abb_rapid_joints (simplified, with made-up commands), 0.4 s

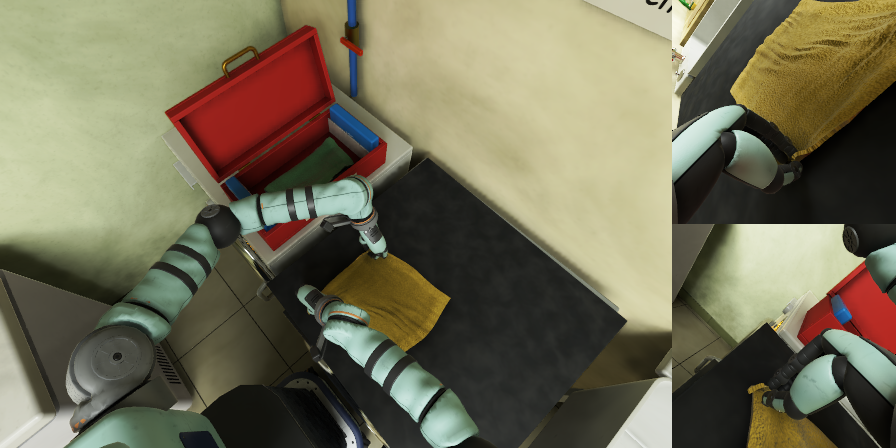R joints 88 15 -91 90 84 -30 13, 356 198 879, -1 17 -98, -3 98 17, 0, tips 13 23 104, 16 36 103, 3 37 104. L joints 61 46 -48 73 116 -88 -31, 555 196 871, -1 16 -99, -7 98 16, 6, tips 13 -29 102, 18 -45 104, 3 -50 104. Torso joints 251. Base. Camera 322 -23 1693, 24 37 -90, 75 -66 -7
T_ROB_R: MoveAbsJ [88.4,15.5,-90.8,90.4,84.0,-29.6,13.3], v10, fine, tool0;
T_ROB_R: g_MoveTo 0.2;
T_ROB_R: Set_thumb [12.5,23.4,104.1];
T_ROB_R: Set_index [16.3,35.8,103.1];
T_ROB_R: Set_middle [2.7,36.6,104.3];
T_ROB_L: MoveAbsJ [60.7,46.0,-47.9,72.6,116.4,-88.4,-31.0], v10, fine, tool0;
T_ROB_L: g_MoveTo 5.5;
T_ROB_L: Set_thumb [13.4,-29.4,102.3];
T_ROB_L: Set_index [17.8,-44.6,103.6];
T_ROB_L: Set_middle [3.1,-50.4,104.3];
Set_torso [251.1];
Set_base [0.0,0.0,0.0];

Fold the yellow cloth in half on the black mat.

T_ROB_R: MoveAbsJ [90.4,20.4,-89.3,96.3,83.0,-30.9,17.3], v80, fine, tool0;
T_ROB_R: g_MoveTo 0.0;
T_ROB_R: Set_thumb [14.2,36.6,100.4];
T_ROB_R: Set_index [16.3,29.0,99.7];
T_ROB_R: Set_middle [3.5,33.7,102.7];
T_ROB_L: MoveAbsJ [64.9,46.4,-48.5,75.2,118.0,-91.5,-27.3], v100, fine, tool0;
T_ROB_L: g_MoveTo 0.0;
T_ROB_L: Set_thumb [13.4,-36.8,100.5];
T_ROB_L: Set_index [16.8,-38.6,101.6];
T_ROB_L: Set_middle [3.2,-45.2,103.1];
